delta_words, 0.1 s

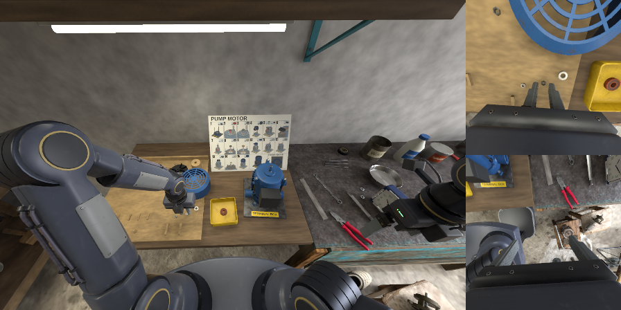R 373 403 133, 0 100 0, 100 0 3, 104. L -205 671 303, 0 100 0, 100 0 3, 21. Base. Camera 1575, 0 72 69, 100 0 0

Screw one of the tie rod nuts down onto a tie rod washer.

R away 1 L down 17 tipaway 0 B500500500
